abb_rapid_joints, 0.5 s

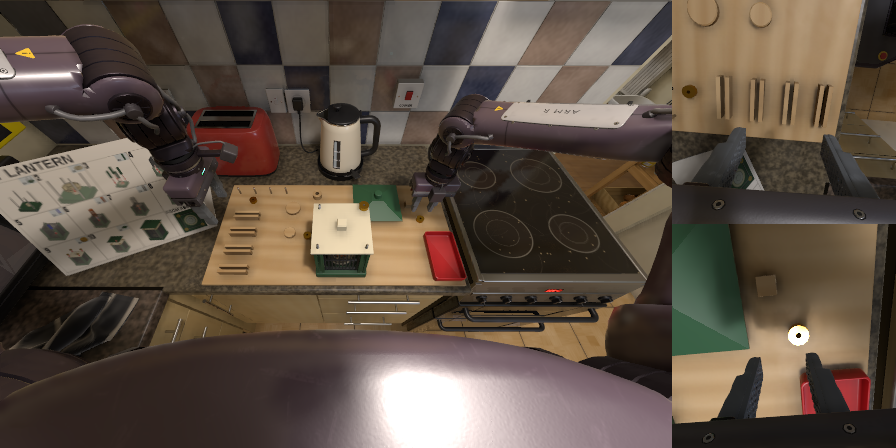R joints 106 40 -126 89 -66 13 -42, 528 -256 94, -1 0 -100, -1 -100 0, 38. L joints 141 51 -139 117 -71 23 56, 433 272 224, 0 0 -100, -100 0 0, 66. Torso joints 842. Base. Head 0 57. Camera 126 0 629, 54 0 -84, 0 -100 0
T_ROB_R: MoveAbsJ [106.4,39.9,-125.6,88.9,-65.6,13.0,-41.7], vmax, fine, tool0;
T_ROB_R: g_MoveTo 37.7;
T_ROB_L: MoveAbsJ [141.3,51.0,-139.2,117.0,-71.2,23.3,56.5], vmax, fine, tool0;
T_ROB_L: g_MoveTo 66.0;
Set_torso [841.6];
Set_base [0.0,0.0,0.0];
Set_head [0.1,57.2];

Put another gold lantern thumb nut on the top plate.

T_ROB_R: MoveAbsJ [102.4,40.6,-125.6,85.1,-63.4,11.3,-65.5], vmax, fine, tool0;
T_ROB_L: MoveAbsJ [141.4,51.0,-139.2,117.1,-71.3,23.3,56.5], vmax, fine, tool0;
Set_base [-0.1,0.0,0.0];
Set_head [0.2,57.2];
